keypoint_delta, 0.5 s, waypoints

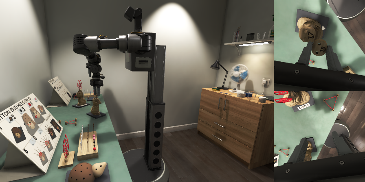R -431 159 1397, 0 100 0, 62 0 78, 59. L -322 285 1124, -1 100 1, 79 1 -61, 33. Base. Camera 480, 0 22 98, 100 -2 0

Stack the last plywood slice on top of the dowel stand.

R500500501 L479506529492500505508500493 B500500500
